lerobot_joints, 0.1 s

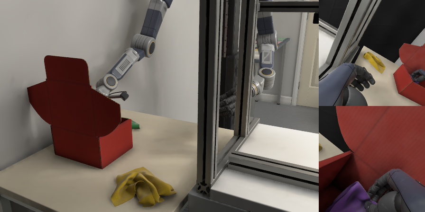R joints 7 39 -18 28 46 -7 -36, 722 -189 70, 40 5 -92, 91 9 40, 2, tips 15 39 123, 21 56 125, 4 56 125, -13 55 121, -28 56 110. L joints -6 -31 19 95 102 -38 -30, 374 159 145, 39 -84 -38, -90 -43 0, 50, tips 15 -14 124, 21 -79 125, 4 -79 125, -13 -80 122, -28 -81 110. Torso joints 742. Base. Camera 1452 559 549, -81 -49 -34, -51 86 -3
{"right_j1.pos": 7.0, "right_j2.pos": 39.4, "right_j3.pos": -17.6, "right_j4.pos": 27.7, "right_j5.pos": 46.4, "right_j6.pos": -6.7, "right_j7.pos": -35.9, "right_grip.pos": 2, "right_thumb_x.pos": 15.4, "right_thumb_y.pos": 38.8, "right_thumb_z.pos": 123.0, "right_index_x.pos": 21.0, "right_index_y.pos": 56.0, "right_index_z.pos": 125.0, "right_middle_x.pos": 3.9, "right_middle_y.pos": 56.1, "right_middle_z.pos": 124.5, "right_ring_x.pos": -12.6, "right_ring_y.pos": 54.6, "right_ring_z.pos": 121.4, "right_little_x.pos": -27.8, "right_little_y.pos": 56.1, "right_little_z.pos": 109.7, "left_j1.pos": -6.3, "left_j2.pos": -30.6, "left_j3.pos": 18.9, "left_j4.pos": 94.9, "left_j5.pos": 102.3, "left_j6.pos": -37.8, "left_j7.pos": -30.3, "left_grip.pos": 52, "left_thumb_x.pos": 14.6, "left_thumb_y.pos": -14.0, "left_thumb_z.pos": 124.1, "left_index_x.pos": 21.4, "left_index_y.pos": -78.7, "left_index_z.pos": 125.3, "left_middle_x.pos": 3.6, "left_middle_y.pos": -79.1, "left_middle_z.pos": 125.3, "left_ring_x.pos": -13.0, "left_ring_y.pos": -79.6, "left_ring_z.pos": 121.7, "left_little_x.pos": -27.8, "left_little_y.pos": -81.3, "left_little_z.pos": 109.6, "t1.pos": 742.3, "forward.pos": 0.0, "left.pos": 0.0, "turn_left.pos": 0.0}

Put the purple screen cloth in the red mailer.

{"right_j1.pos": 6.5, "right_j2.pos": 38.9, "right_j3.pos": -15.1, "right_j4.pos": 28.5, "right_j5.pos": 42.4, "right_j6.pos": -8.3, "right_j7.pos": -34.3, "right_grip.pos": 18, "right_thumb_x.pos": 15.4, "right_thumb_y.pos": 30.5, "right_thumb_z.pos": 125.0, "right_index_x.pos": 21.0, "right_index_y.pos": 63.2, "right_index_z.pos": 125.2, "right_middle_x.pos": 3.9, "right_middle_y.pos": 62.7, "right_middle_z.pos": 125.1, "right_ring_x.pos": -12.6, "right_ring_y.pos": 61.1, "right_ring_z.pos": 121.5, "right_little_x.pos": -27.8, "right_little_y.pos": 64.6, "right_little_z.pos": 109.6, "left_j1.pos": -6.3, "left_j2.pos": -30.6, "left_j3.pos": 18.9, "left_j4.pos": 94.9, "left_j5.pos": 102.3, "left_j6.pos": -37.8, "left_j7.pos": -30.3, "left_grip.pos": 52, "left_thumb_x.pos": 14.7, "left_thumb_y.pos": -14.4, "left_thumb_z.pos": 124.1, "left_index_x.pos": 21.4, "left_index_y.pos": -78.2, "left_index_z.pos": 125.3, "left_middle_x.pos": 3.7, "left_middle_y.pos": -79.0, "left_middle_z.pos": 125.3, "left_ring_x.pos": -13.0, "left_ring_y.pos": -79.1, "left_ring_z.pos": 121.8, "left_little_x.pos": -27.7, "left_little_y.pos": -81.2, "left_little_z.pos": 109.6, "t1.pos": 742.3, "forward.pos": -0.2, "left.pos": 0.0, "turn_left.pos": 0.0}
